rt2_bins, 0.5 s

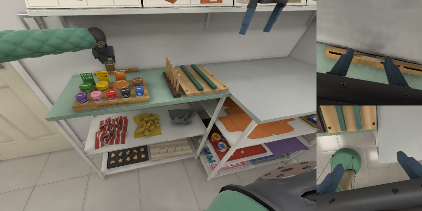R 505 -542 309, 0 0 -100, 0 -100 0, 110. L 971 11 88, 61 -8 -79, -14 -99 0, 63. Base. Camera 139 -32 398, 70 -25 -67, -34 -94 0

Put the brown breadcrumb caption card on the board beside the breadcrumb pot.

0 128 128 128 128 128 128 0 129 128 127 128 128 128 144 128 128 128
